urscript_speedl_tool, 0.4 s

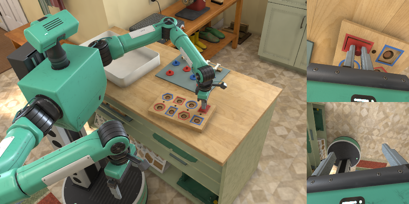R -162 749 455, 0 100 0, -39 0 -92, 110. L 169 1002 1023, 0 100 -1, -38 -1 -92, 15. Base. Camera 1882, -7 68 73, 99 10 0

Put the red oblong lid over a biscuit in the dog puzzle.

speedl(in_tool([0.000, 0.000, 0.000, 0.00, 0.00, 0.00]), a=5) # right
rq_move(0) # right
speedl(in_tool([-0.001, -0.005, 0.002, 0.00, 0.00, 0.00]), a=5) # left
rq_move(232) # left
set_base([0.000, 0.000, 0.000])
